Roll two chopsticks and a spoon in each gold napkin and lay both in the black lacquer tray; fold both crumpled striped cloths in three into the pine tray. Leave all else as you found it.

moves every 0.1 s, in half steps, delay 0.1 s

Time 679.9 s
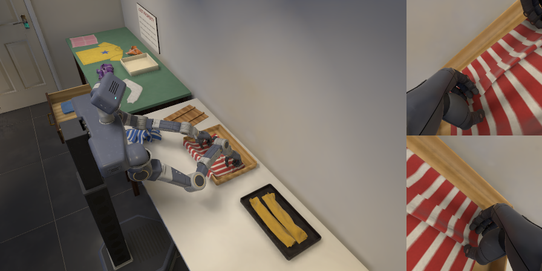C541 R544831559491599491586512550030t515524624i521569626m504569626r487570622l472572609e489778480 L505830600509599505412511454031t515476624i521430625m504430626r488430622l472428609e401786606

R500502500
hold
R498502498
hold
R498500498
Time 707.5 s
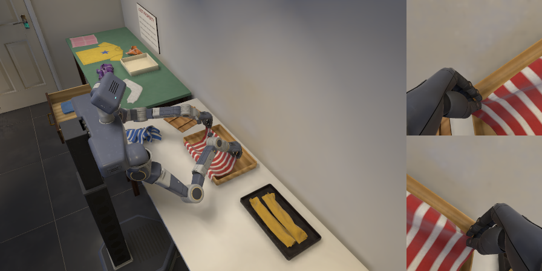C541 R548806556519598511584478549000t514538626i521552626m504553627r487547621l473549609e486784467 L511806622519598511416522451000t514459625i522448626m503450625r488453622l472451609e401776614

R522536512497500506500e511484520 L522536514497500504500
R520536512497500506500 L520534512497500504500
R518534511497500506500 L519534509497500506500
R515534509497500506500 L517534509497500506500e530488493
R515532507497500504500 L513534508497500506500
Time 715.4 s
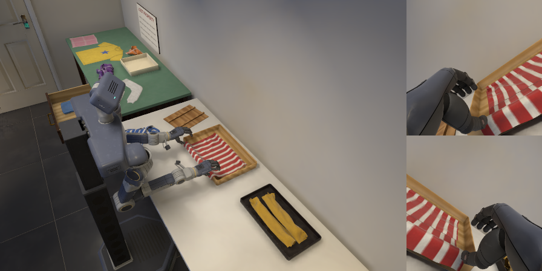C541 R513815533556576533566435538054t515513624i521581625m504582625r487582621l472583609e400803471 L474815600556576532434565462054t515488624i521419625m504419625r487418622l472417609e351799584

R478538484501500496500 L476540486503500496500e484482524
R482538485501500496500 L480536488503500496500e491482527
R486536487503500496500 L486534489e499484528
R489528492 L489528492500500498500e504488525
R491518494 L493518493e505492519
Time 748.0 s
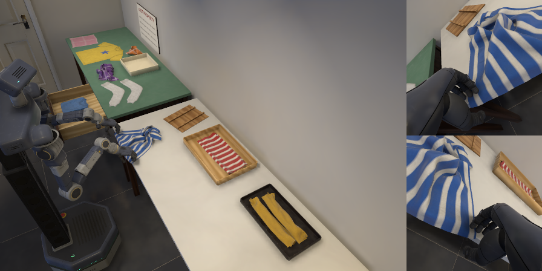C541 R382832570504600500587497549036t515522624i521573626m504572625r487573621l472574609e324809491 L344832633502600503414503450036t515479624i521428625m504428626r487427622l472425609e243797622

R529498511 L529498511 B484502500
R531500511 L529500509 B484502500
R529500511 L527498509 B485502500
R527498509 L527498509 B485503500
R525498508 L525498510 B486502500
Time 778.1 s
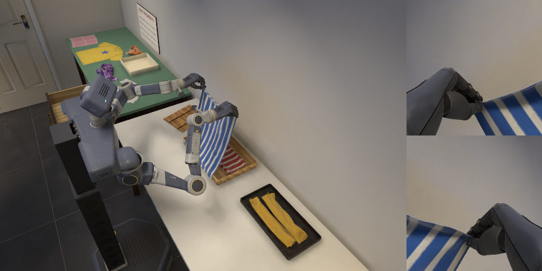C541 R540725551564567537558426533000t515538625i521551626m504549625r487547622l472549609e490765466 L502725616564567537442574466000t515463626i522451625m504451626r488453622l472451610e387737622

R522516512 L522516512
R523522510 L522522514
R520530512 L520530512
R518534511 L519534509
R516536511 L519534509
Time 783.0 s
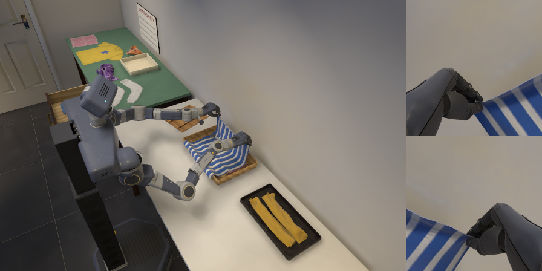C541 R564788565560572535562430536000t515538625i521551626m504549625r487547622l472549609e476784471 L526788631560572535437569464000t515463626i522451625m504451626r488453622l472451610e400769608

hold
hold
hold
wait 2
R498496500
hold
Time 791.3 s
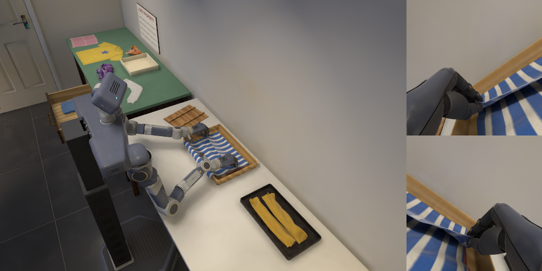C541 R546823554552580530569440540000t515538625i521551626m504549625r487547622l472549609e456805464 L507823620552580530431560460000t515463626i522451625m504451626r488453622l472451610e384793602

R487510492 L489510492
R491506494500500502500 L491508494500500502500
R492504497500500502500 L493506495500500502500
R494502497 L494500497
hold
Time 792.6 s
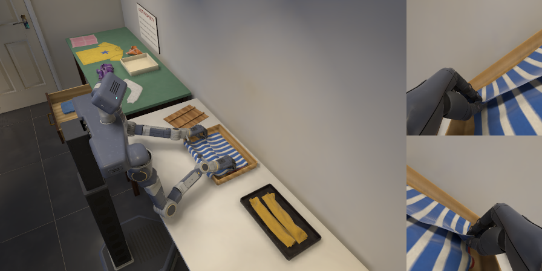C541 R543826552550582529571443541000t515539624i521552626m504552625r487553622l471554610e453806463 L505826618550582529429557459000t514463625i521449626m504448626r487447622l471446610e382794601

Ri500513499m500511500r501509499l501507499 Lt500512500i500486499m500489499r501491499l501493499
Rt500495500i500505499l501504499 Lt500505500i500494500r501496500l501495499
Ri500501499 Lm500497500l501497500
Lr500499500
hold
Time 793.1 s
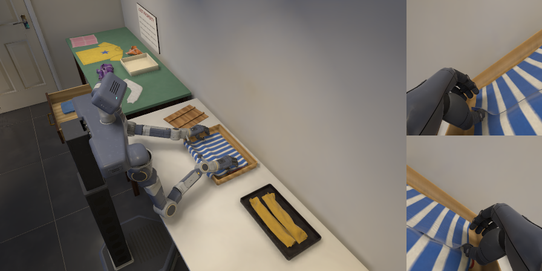C541 R543826552550582529571443541031t515524624i521570625m504569625r487570622l472572609e453806463 L505826618550582529429557459030t515476624i521430625m504430625r488430622l472428609e382794601

hold
R496498497 L496498497
R496496497 L494496497
R495494495 L494494497
R493494495 L493494495
R491494494 L491494494
R489494494 L489494494
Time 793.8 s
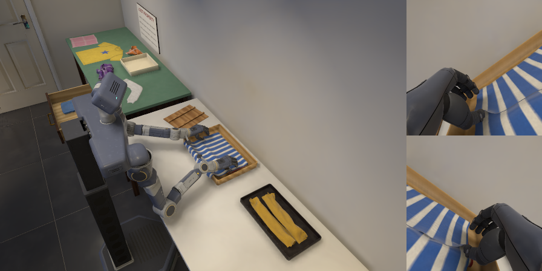C541 R542825552550582529571443541031t515524624i521570625m504569625r487570622l473572609e452806462 L504825618550582529429558459030t515476624i521431625m504430625r488430622l473428609e381794600

R485492491 L485492491
R484490489500500498500 L484490489500500498500
R484488489 L482488489
R482488489502500498500 L482486489502500498500
R480482486502500498500 L480482488502500498500
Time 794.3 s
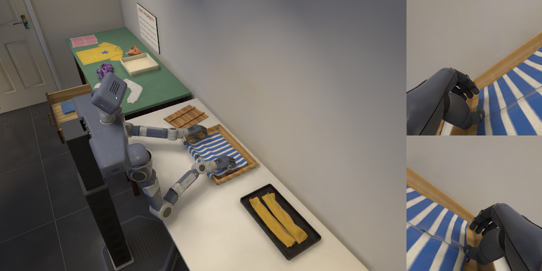C541 R538823550550581529570442541031t515524624i521570625m504569625r487570622l473572609e447807461 L500823616550581529430558459030t515476624i521431625m504430625r488430622l473428609e377795599

R478478486503500496500 L478480486502500498500e480500499
R476474486 L476474486501500496500e480498499
R478474486501500496500 L478474486501500496500
R482478489 L482478489502500498500
R487484492502500498500 L487484492502500498500
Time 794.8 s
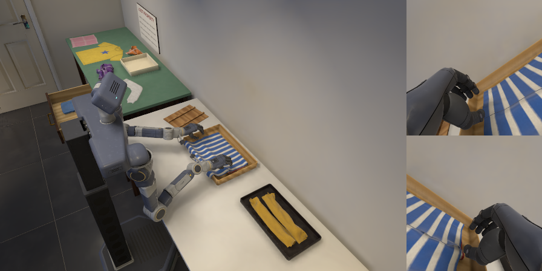C541 R533817546553579530569439540031t515524624i521570625m504569625r487570622l473572609e439808460 L494817612553580530431561460030t515476624i521431625m504430625r488430622l473428609e371796597

R493492495 L493490495
hold
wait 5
R498500500
hold
hold
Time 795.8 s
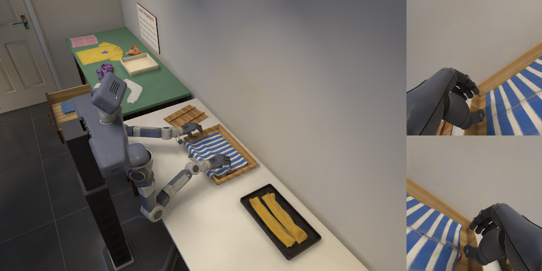C541 R531815546553579531568438539031t515524624i521570625m504569625r487570622l473572609e437809460 L493815612553579531432561460030t515476624i521431625m504430625r488430622l473428609e369796597

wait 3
Re492502509
hold
Re490502510
hold
Re492500509
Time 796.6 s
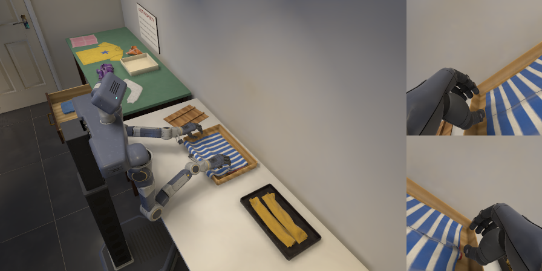C541 R531815546553579531569439539031t515524624i521570625m504569625r487570622l473572609e435809462 L493815612553579531432561460030t515476624i521431625m504430625r488430622l473428609e369796597

hold
Re492500509
R501500496
hold
Re494500509
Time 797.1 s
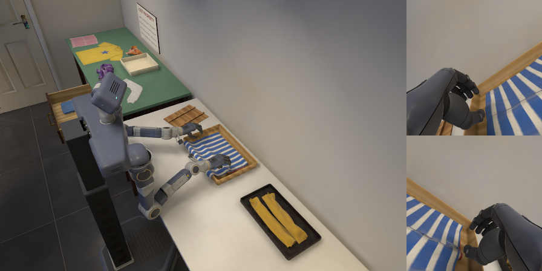C541 R531815546553579531568438539031t515524624i521570625m504569625r487570622l473572609e433809464 L493815612553579531432561460030t515476624i521431625m504430625r488430622l473428609e369796597

R498498498t500496500i500504500m500504500r500504500l500504500 Lt500503500i500497500m500497500r500496500l500496500
R489498496t500488500i500512500m500512500r500511500l500512500 L491498494t500512500i500488500m500488500r500488500l500488500
R484494487500500498500t500489500 L482496489
R470492483 L471494481500500498500t500508500
R457492478500500498500 L460492475502500498500
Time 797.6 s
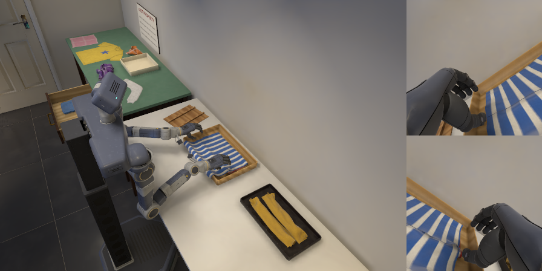C541 R529815545553579531568438539050t515515624i521579625m504579625r487579622l472582609e431809464 L491815611553579531432561460049t515485624i521421626m504421625r487421622l472418610e368796596

R449492475502500498500 L452490472502500498500e456500484
R450492473503500496500 L450490471500500498500e453494488
R453492476 L454494474500500498500e457492489
R461496479500500498500e474492465 L462498475502500498500e463492492
R469504482500500498500e479492468 L469504480502500498500
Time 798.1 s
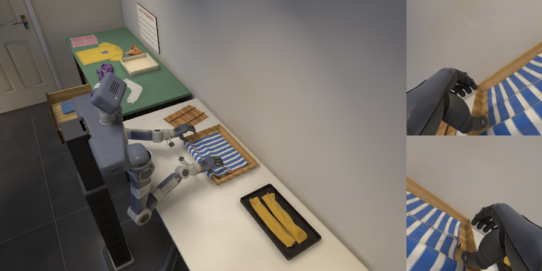C541 R517813539555577532567436539054t515512624i521581625m504581625r487581622l472584609e421808455 L479812604555577532433564461054t515488624i521419625m504418625r487418622l473416610e356796591

R474510485503500496500 L474510483500500498500e477488504
R478520486 L478520486501500496500e481484515
R478528486503500496500 L478528486e486482520
R480534486 L480534486502500498500e490482523
R482536487500500498500 L482536489502500498500e496482524
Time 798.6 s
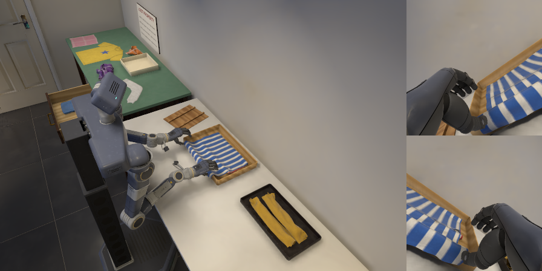C541 R510817535557575533565434537054t515512624i521581625m504581625r487581622l472584609e414805448 L472816600557575533435566462054t515488624i521419625m504418625r487418622l473416610e350792593

R484536489501500496500 L484536489503502496500e502482525
R485534491 L485532491e508484526
R489524494502500498500 L489524494e510488524
R492516497 L493516495e511492518
R494508497 L496508497e507496509
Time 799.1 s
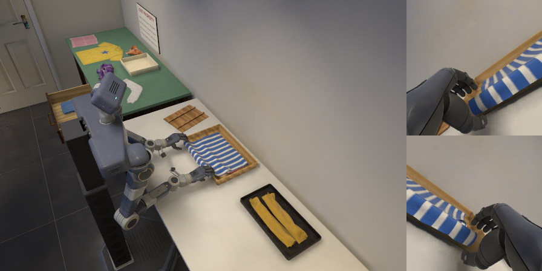C541 R506826532559573534563432537054t515512624i521581625m504581625r487581622l472584609e408803446 L469825597559573534436568463054t515488624i521419625m504418625r487418622l473416610e350788599

Le504498501
L498498498
R500500498 L498498498500500498500
hold
hold
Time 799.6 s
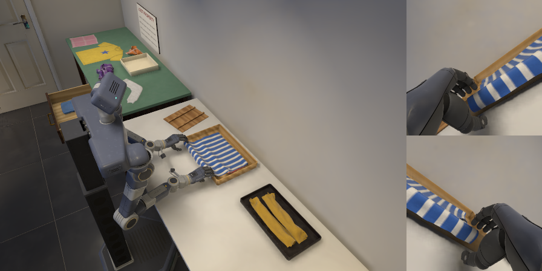C541 R506827532559573534563432537054t515512624i521581625m504581625r487581622l472584609e408803446 L468826597559573534437568463054t515488624i521419625m504418625r487418622l473416610e351787600

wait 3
R500498498
hold
hold
R498498498
hold
L500500498
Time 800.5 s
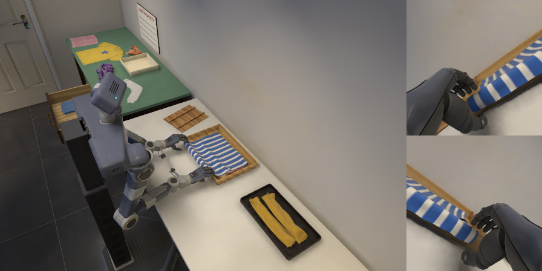C541 R506827532559573534563432537054t515512624i521581625m504581625r487581622l472584609e408803446 L468826597559573534437568463054t515488624i521419625m504418625r487418622l473416610e351787600

R502500502 L505500497
R505502507 L513502496
R510502512 L519502497
R512504514 L521504497
R509504516 L521504497
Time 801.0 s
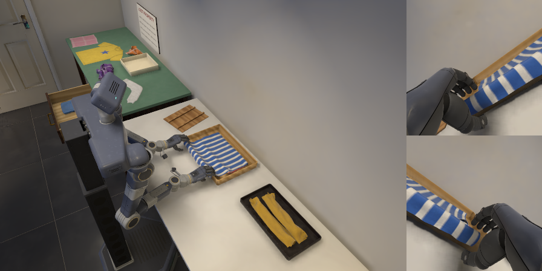C541 R508827534559573534563432537054t515512624i521581625m504581625r487581622l472584609e410804447 L471827597559573534437568463054t515488624i521419625m504418625r487418622l473416610e353789599

R509504516 L519504495
R510506514 L517504497
R510504512 L515504494
R509504510 L513504498
R509502510 L513504498
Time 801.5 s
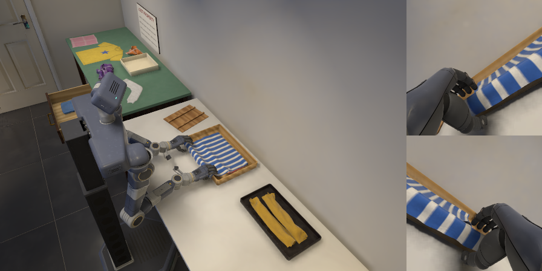C541 R511829538559573534563432537054t515512624i521581625m504581625r487581622l472584609e414806451 L477829596559573534437568463054t515488624i521419625m504418625r487418622l473416610e357792597

R509500508 L510502500
R509500506 L508500501
R509500506 L508500501
R508500503 L508500501
R506500503
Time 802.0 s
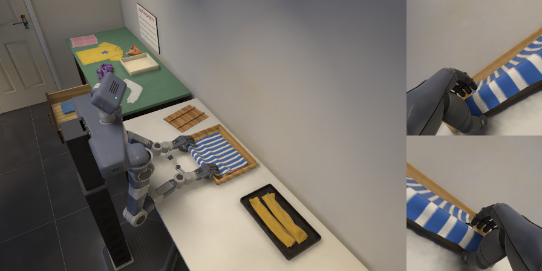C541 R514829541559573534563432537054t515512624i521581625m504581625r487581622l472584609e417807453 L479829597559573534437568463053t515487624i521419625m504418625r487418622l473416610e359794596

L502500500
R500498500
Lt500501500
Lt500502500
hold
R500500498
R502498500 L502498500
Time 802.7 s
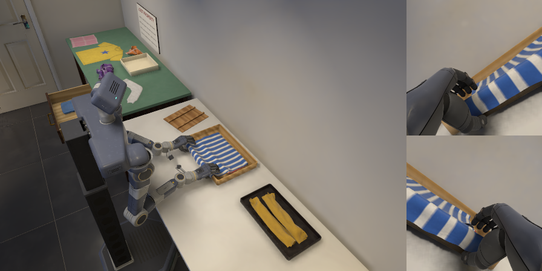C541 R514829541559573534563432537055t515512624i521581625m504581625r487581622l472584609e418807453 L480829597559573534437568463053t515487624i521419625m504418625r487418622l473416610e360794596

R502496500 L502496500
R502494500 L500494500
R500492498 L498492500
R501488496 L498488502t501500500
R499486496t501502500 L498484502t500499500
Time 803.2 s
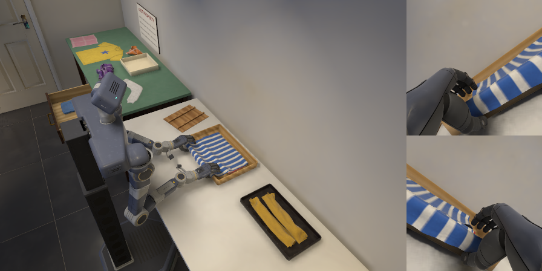C541 R515828541559573534563432537055t515511624i521581625m504581625r487581622l472584609e418807454 L480828597559573534437568463055t515488624i521419625m504418625r487418622l473416610e360794596

R498486498t500501500 L498484502
R500488498 L498488502
R500492498 L498490502
R500494498 L498492500
hold
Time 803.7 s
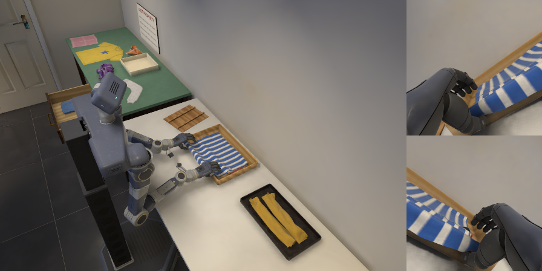C541 R515825541559573534563432537055t515512624i521581625m504581625r487581622l472584609e418807454 L480825598559573534437568463054t515488624i521419625m504418625r487418622l473416610e359793597

hold
R498498498
hold
hold
hold
L498500498
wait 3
R497498495t500508500i500492500m500493500r500492500l500492500 L494500499t500492500i500508500m500507500r500508500l500506500
R495498493500500498500t500512500i500488500m500488500r500488500l500487500 L490498500t500488500i500512500m500512500r500512500l500511500
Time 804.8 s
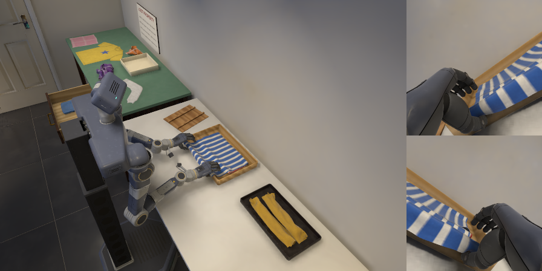C541 R515825541559573534563432537054t515512624i521581625m504581625r487581622l472584609e418807453 L480825598559573534437568463054t515488624i521419625m504419625r487419622l473416610e359793597

R495498491t500512500i500488500m500488500r500488500l500488500 L490496500502500498500t500488500i500512500m500512500r500512500l500510500
R495498491502500498500t500499500i500492500m500492500r500496499l500496500 L490496500t500490500i500506500m500511500r500505500l500510500
R497498491503500496500t500504499i500499500m500499500r500496500l500496500 L491498503500500498500t500497500i500506500m500504500r500505500l500504500
R495500493t501508499i500498500m500499500r500496500l500496500 L491498503501500496500t500497500m500504500r500504500l500505500
R495500493t501510498i500498499m500499499l500496500 L491498503i499502499m500501500r500507500l500506500
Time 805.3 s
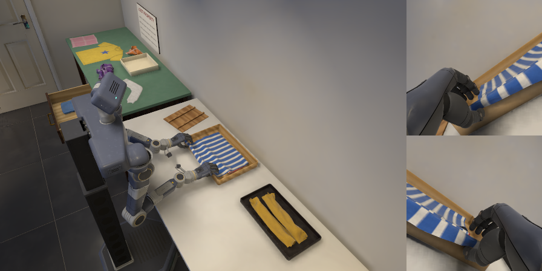C541 R514824539561571535562430536032t515522624i521568625m504569625r487568622l472570609e416807452 L477825599560572535438569464026t515474625i521434626m504434625r487432622l472430610e357792598

R495498493502500498500t500500501i500498500m500497500 L489498502502500498500t500492498i499503499m500502500r500506500l500507500
R495498491t499501501i500497500m500496500 L490498500502500498500t500497499i500502500m500501500r500503500l500503500
R495498491500500498500t499498501i500500501m500500501r500499500l500499500 L490498500t501493498i500505499m500502499r500503500l500503500
R497498491501500496500t500507499i500498500m500499500r500496500l500496500 L492498501500500498500t500500501i500499500m500501500r500501500l500501500
R497498493t500502500i500499500m500499500r500500499l501500500 L492498501t500494499i500502500m500502500r500502500l500501500
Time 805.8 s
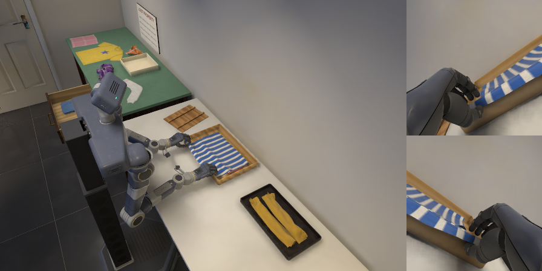C541 R513824537562570536561429535024t515528624i521565625m504566625r487564622l472567609e414806451 L475824600561570536439571465015t516467623i521439625m504437625r487439622l472438610e355791599

Rt501506499i500497499m500498499r500497500l500496500 L494498501502500498500t499504501i500497501m500499501r500495500l500495500
R498498498t500498500i500501500m500499500r500501500l500501500 Lr500495500
Rt500498500i500500501r500502500l500502500
Ri500501501
hold
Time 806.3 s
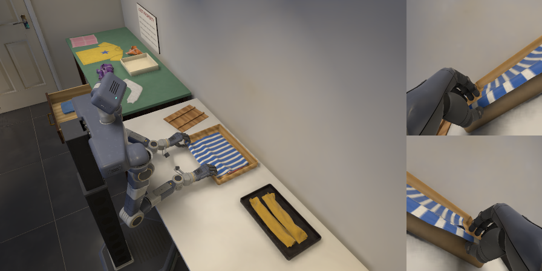C541 R513824537562570536560428535020t515530624i521565626m504564625r487564621l472566609e413806451 L474824600562569536440572466020t515471624i521436625m504436625r487435622l472433610e354790599

Lt500503500i500497500m500497500r500497500l500497500
R498500498502500498500 L498502498501500496500
R500500498503500496500 L498504498503500492500
R500502498503500492500 L496508499508498489500
R502502498506500491500 L494512497508500487500
R500504498505500493500 L494510497506500487500
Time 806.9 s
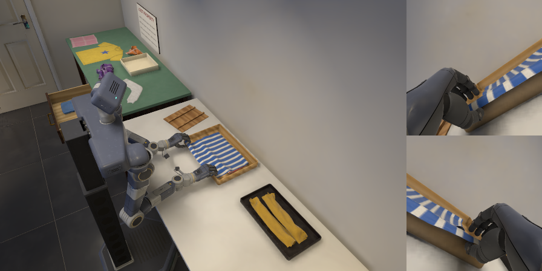C541 R513824537564567537558426534021t515529624i521564626m504564625r487565621l473567609e414806450 L474825600565565538444576467025t514474624i521433625m504433625r487432622l472430610e355791598

R500504498505500495500 L496506497506500491500
R500504500503500494500 L500502498
R498504500503500496500 L504500501
R498504498 L506498501
R498502498500500498500 L506498501
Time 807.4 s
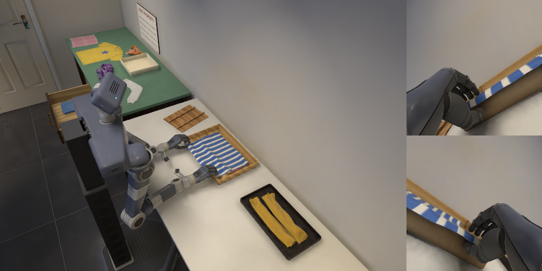C541 R514825537568562539554422531021t515529624i521564626m504564625r487565621l473567609e416806449 L474827600570559541449581470026t514474624i521433625m504433625r487432622l472430610e356791598

L502498500500500498500
R500500498
hold
hold
R496498497t500503501i500495500m500496500r500496500l500496500 L496498499t501496500i500504500m500505500r500505500l501505500
R496496497t500504501i500494500m500495500l500495500 L494498497t501495500i500505500r500506500l501506500
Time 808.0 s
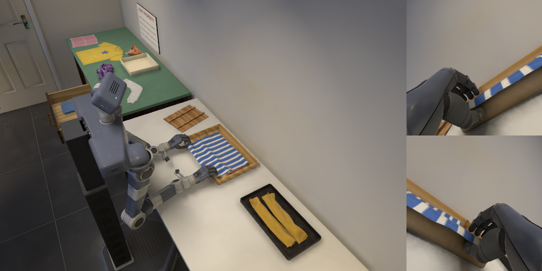C541 R514826537568562539553421531021t515529624i521564626m504564625r487565621l473567609e416806448 L475827601570559541449581470026t514474624i521433625m504433625r487432622l472430610e357792598

R496494497t500505500i500494500m500495500r500495500l500495500 L495496495i500505500m500506500r500506500l500506500
R496494497t500506500i500493500m500495500r500495500l500495500 L497494495t500496500i500505500m500506500r500506500l500506500e493502495
R495494495t500506500i500493500m500495500r500495500l500495500 L496494497i500505500m500506500r500506500l500506500
R495494495t500500499i500492499m500495500r500495500l500495500 L494494497t500497500i500506500m500506499r500506500l500506499
R494496497i500490498m500494500r500495500l500495500 L494494497t500496500i500506500m500507499r500506500l500506499
